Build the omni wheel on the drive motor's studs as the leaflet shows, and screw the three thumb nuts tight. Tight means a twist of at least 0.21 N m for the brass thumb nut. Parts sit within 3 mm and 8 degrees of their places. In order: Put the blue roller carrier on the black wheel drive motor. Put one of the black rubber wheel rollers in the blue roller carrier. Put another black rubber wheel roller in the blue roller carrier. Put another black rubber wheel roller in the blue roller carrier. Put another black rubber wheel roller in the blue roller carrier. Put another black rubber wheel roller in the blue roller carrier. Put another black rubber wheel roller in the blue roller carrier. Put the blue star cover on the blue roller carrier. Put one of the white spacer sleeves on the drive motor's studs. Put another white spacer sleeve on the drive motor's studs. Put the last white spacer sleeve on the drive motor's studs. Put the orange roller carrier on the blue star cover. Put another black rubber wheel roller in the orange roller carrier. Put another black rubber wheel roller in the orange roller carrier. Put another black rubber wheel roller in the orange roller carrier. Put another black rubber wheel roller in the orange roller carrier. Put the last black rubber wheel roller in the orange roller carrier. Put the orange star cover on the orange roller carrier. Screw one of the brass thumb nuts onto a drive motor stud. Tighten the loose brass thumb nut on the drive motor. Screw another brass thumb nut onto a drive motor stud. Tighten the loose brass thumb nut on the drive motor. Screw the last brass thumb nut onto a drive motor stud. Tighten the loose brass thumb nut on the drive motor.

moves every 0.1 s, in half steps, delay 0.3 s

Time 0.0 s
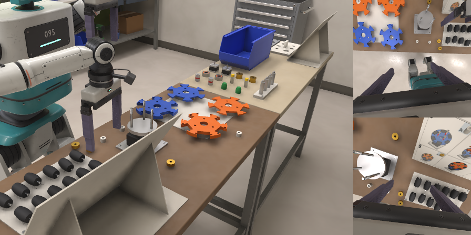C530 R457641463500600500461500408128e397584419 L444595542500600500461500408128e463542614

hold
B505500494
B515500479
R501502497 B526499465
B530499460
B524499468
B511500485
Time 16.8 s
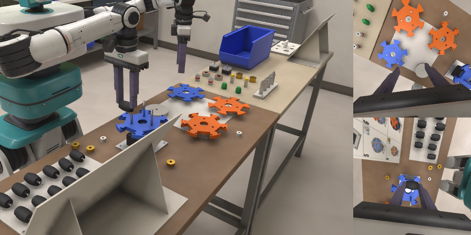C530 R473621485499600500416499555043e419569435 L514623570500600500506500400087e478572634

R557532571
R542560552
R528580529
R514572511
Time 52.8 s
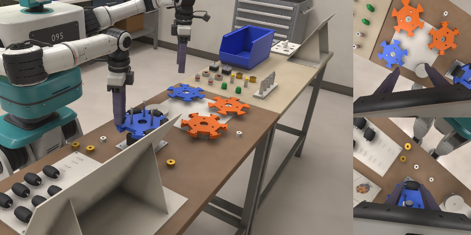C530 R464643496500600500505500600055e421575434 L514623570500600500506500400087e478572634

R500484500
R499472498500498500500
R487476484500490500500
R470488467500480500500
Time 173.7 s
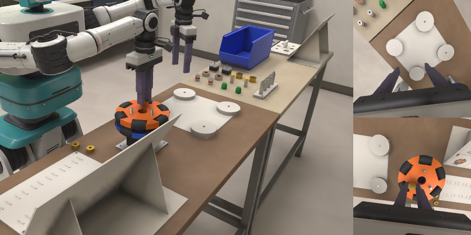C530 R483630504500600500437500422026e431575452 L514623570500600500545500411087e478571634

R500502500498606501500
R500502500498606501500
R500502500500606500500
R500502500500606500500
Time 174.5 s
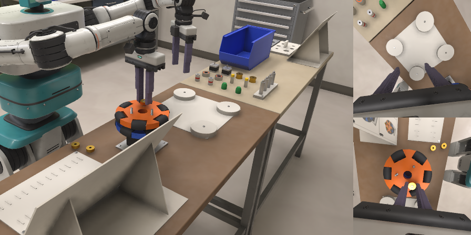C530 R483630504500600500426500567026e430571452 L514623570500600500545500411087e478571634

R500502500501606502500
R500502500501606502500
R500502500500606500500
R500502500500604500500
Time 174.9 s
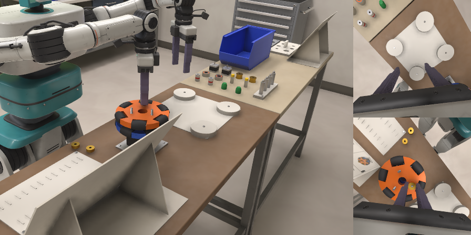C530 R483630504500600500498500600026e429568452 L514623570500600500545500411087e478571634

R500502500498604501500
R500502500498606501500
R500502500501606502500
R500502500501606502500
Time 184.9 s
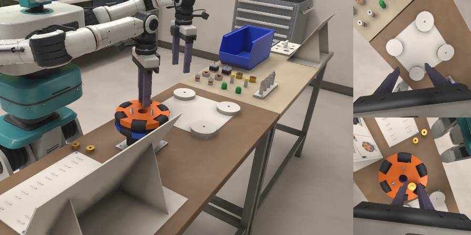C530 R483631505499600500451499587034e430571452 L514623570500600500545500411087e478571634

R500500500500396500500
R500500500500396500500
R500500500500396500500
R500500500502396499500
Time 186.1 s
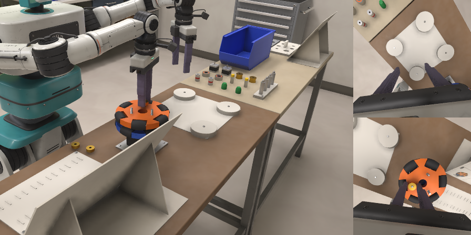C530 R483631504499600501479500402034e431576452 L514623570500600500545500411087e478571634

hold
R500500500500500500480
hold
hold
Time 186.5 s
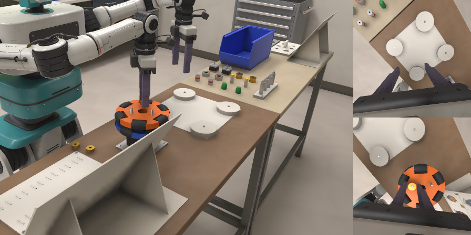C530 R483631504500600500525500403034e431577452 L514623570500600500545500411087e478571634

hold
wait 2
R500500500500508500500
R500500500500546500500
R500500500500586500500
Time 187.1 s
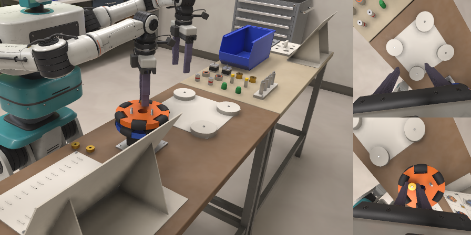C530 R483631504500600500525501403026e431577452 L514623570500600500545500411087e478571634

R500500500500602500500
R500500500500604500500
R500500500500606500500
R500500500500606500500
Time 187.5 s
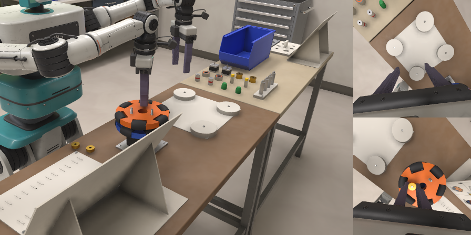C530 R483631504500600500491500400026e431576452 L514623570500600500545500411087e478571634

R500500500501606502500
R500500500501606502500
R500500500498604501500
R500500500498604501500
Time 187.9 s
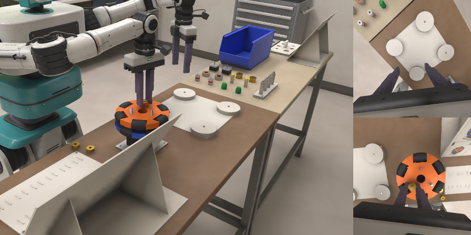C530 R483631504500600500421500438026e431575451 L514623570500600500545500411087e478571634

R500500500501606502500
R500500500501606502500
R501500502501606502500
R501500502501606502500
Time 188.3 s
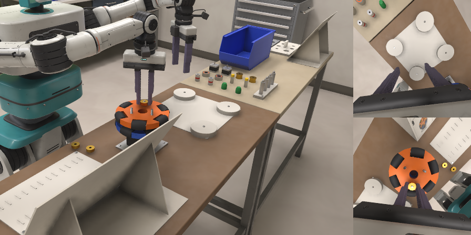C530 R483631504500600500401500515026e430573452 L514623570500600500545500411087e478571634

R501500502500606500500
R500500500500606500500
R500500500501604502500
R500500500501604502500e496482502
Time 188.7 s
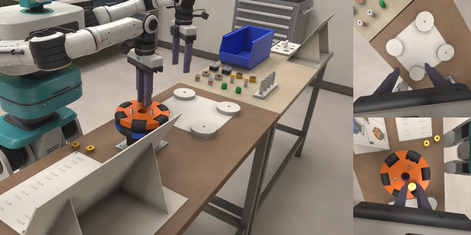C530 R483631504500600500443500582026e430572452 L514623570500600500545500411087e478571634

R500500500500606500500
R500500500500606500500
R500500500498606501500
R500500500498606501500
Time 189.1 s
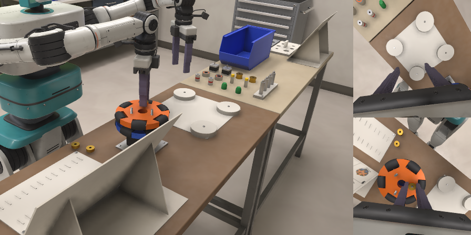C530 R483631504500600501520500598026e429569452 L514623570500600500545500411087e478571634

R500500500501606502500
R500500500501604502500
R500500500499604503500
R500502500498598501500
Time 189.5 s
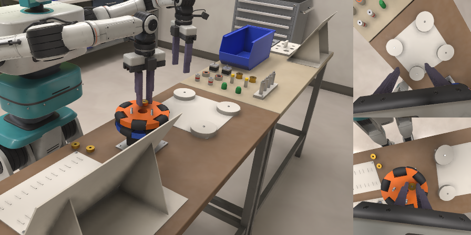C530 R483631504500600500586500552026e429566452 L514623570500600500545500411087e478571634

R500500500498562501500
hold
hold
hold
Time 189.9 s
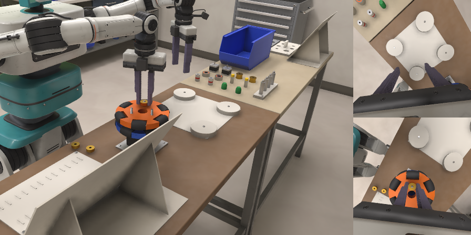C530 R483631504500600501597500476026e428563453 L514623570500600500545500411087e478571634

R500500500500500500510
R500500500500500500508
hold
hold
R500500500500476500500
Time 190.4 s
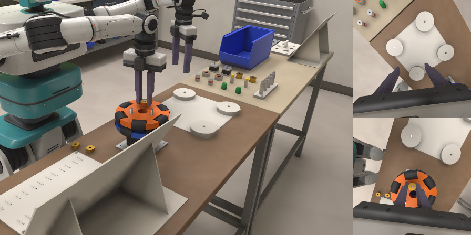C530 R483631504500600500594500467026e428562453 L514623570500600500545500411087e478571634

R500500500500434500500
R500500500500404500500
R500500500500396500500
R500502500500396500500
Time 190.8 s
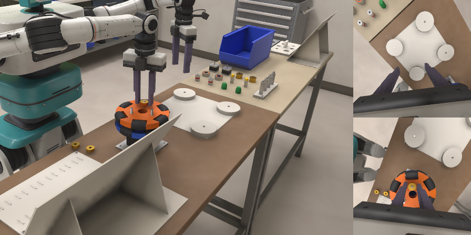C530 R483631504500600500598500481034e428563453 L514623570500600500545500411087e478571634

R500500500500396500500
R500500500500396500500
R500500500502396499500
R500500500502396499500
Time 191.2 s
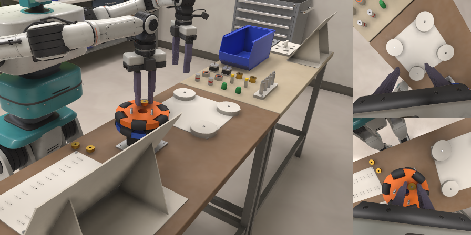C530 R483631504500600500582500557034e429566453 L514623570500600500545500411087e478571634

R500500500500396500500
R500500500500396500500
R500500500500396500500
R500500500500396500500
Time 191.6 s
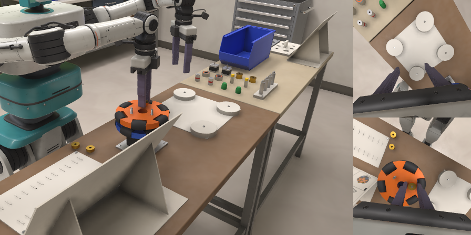C530 R483631504500600501516499599034e429569452 L514623570500600500545500411087e478571634

R500502500502396499500
R500500500502396499500
R500500500500396500500
R500500500500396500500
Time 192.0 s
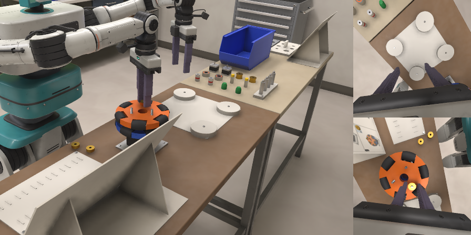C530 R483631504499600500440499580034e430571452 L514623570500600500545500411087e478571634

R500500500500396500500
R500500500500396500500
R500500500500396500500
R500500500502396499500
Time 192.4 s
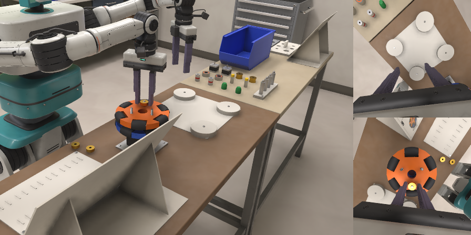C530 R483631504499600500401499512034e430573452 L514623570500600500545500411087e478571634

R500500500502396499500
R500500500500396500500
R500500500500396500500
R500500500500396500500
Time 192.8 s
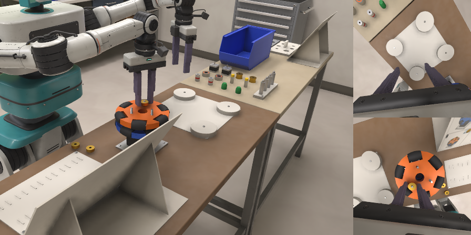C530 R483631504500600501423500436034e431575452 L514623570500600500545500411087e478571634

R500500500499396498500
R501500502499420498500
R500500500500464500500
hold
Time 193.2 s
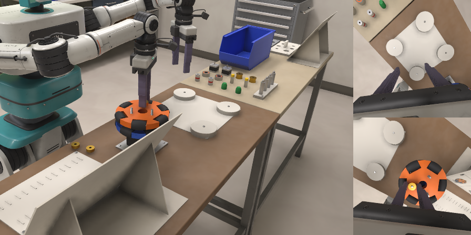C530 R483631504499600500492500400034e431576452 L514623570500600500545500411087e478571634

R500500500500500500500
R500500500500500500480
hold
hold
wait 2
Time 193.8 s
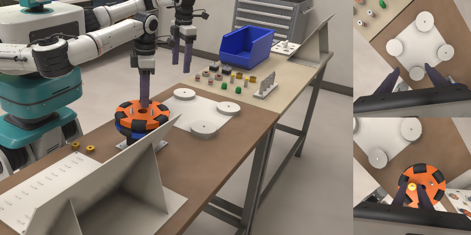C530 R483631504500600500519500402034e431577452 L514623570500600500545500411087e478571634

hold
R500500500500524500500
R500500500500568500500
R500500500500596500500
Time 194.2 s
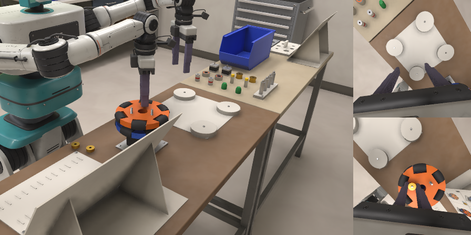C530 R483631504500600500519500402026e431576452 L514623570500600500545500411087e478571634

R500500500500604500500
R500500500500606500500
R500500500500606500500
R500500500501606502500
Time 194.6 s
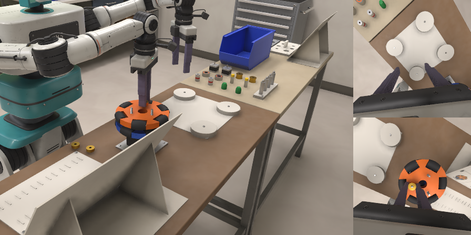C530 R483631504500600500465500406026e431576452 L514623570500600500545500411087e478571634

R500500500501604502500
R500500500498604501500
R500500500498606501500
R500500500500606500500
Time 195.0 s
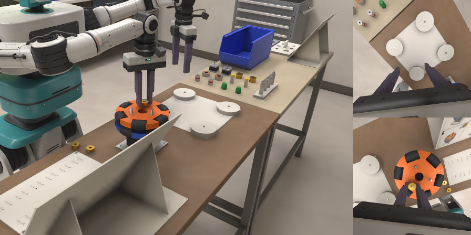C530 R483631504500600501408500461026e431575451 L514623570500600500545500411087e478571634

R500500500500606500500
R500500500501606502500
R501500502501606502500
R500500500500606500500
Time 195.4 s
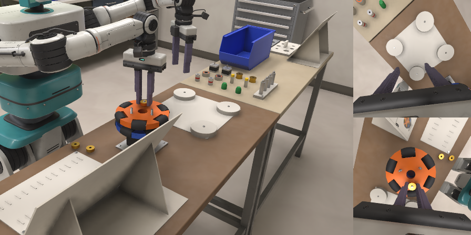C530 R483631504500600500408500540026e430573452 L514623570500600500545500411087e478571634

R500500500500604500500
R500500500500604500500
R500500500500606500500
R500500500501606502500
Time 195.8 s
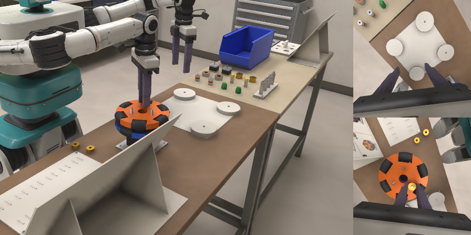C530 R483632504500600500467500594026e430571452 L514623570500600500545500411087e478571634

R500500500501606502500
R500500500500606500500
R500500500498606501500
R500500500498606501500
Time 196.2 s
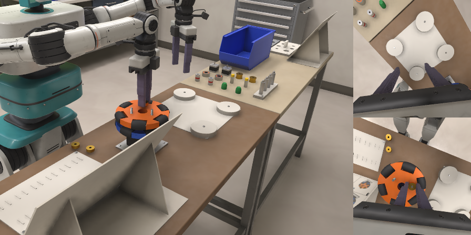C530 R483632504500600501546500589026e430569452 L514623570500600500545500411087e478571634

R500500500498604501500e496480506
R500500500498604501500
R500500500499606503500
R500500500501582502500
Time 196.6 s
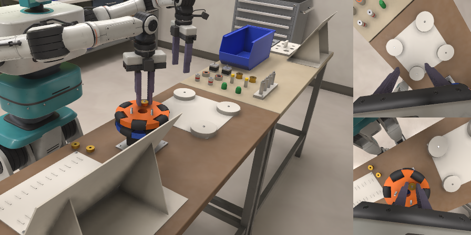C530 R483632504500600501596500527026e429567452 L514623570500600500545500411087e478571634

R500500500500538500500
hold
hold
R500500500501500502510
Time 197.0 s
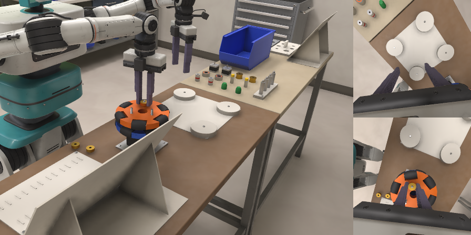C530 R483632504500600500593500462026e428563453 L514623570500600500545500411087e478571634

R500500500501500502508
hold
hold
R500500500500492500500
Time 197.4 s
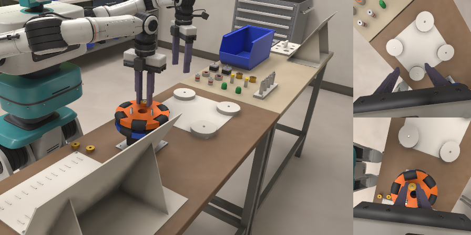C530 R483632504500600501592500461026e428563453 L514623570500600500545500411087e478571634

R500500500500456500500
R500500500500416500500
R500502500500398500500
R500502500500396500500
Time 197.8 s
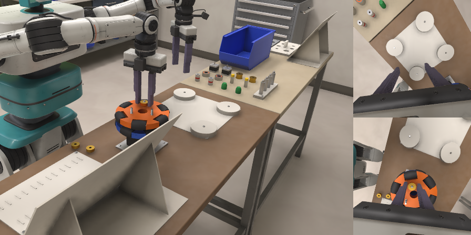C530 R483632504500600501595500468034e428563453 L514623570500600500545500411087e478571634

R500500500500396500500
R500500500502396499500
R500500500502396499500
R500500500499396498500
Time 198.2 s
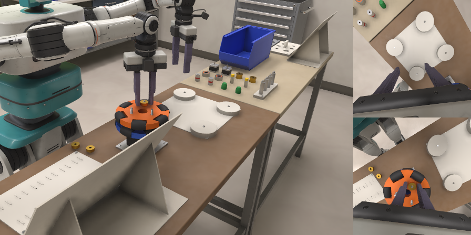C530 R483632504499600500590501543034e429566453 L514623570500600500545500411087e478571634

R501500502499396498500
R500500500500396500500
R500500500500396500500
R500500500502396499500
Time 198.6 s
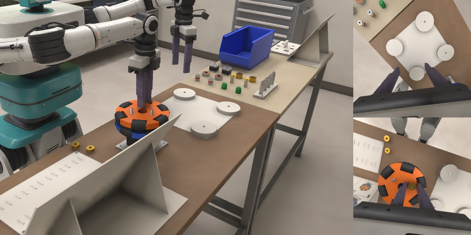C530 R483632504500600500532500595034e430569452 L514623570500600500545500411087e478571634

R500500500502396499500
R500500500500396500500
R500500500500396500500
R500500500500396500500
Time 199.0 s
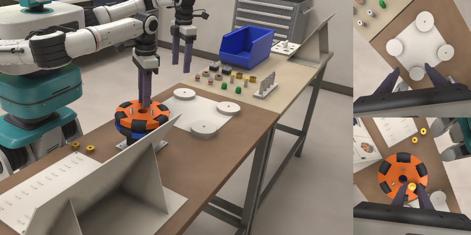C530 R483632504500600501453499588034e430571452 L514623570500600500545500411087e478571634

R500500500500396500500
R500500500500396500500
R500500500500396500500
R500500500500396500500
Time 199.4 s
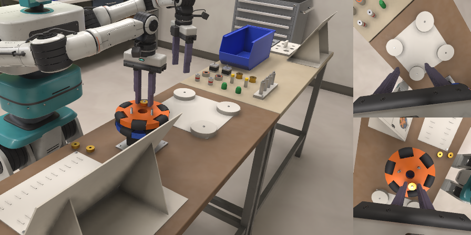C530 R483632504500600500404500528034e430573452 L514623570500600500545500411087e478571634

R500500500500396500500
R500500500500396500500
R500500500500396500500
R500500500500396500500
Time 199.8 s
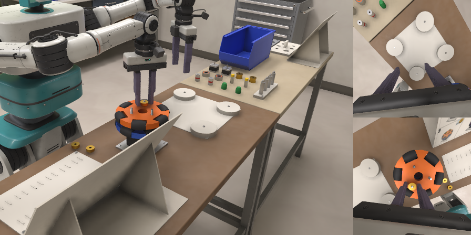C530 R483632504500600500413500450034e431575452 L514623570500600500545500411087e478571634

R500500500500396500500
R500500500500404500500
R500500500500440500500
hold
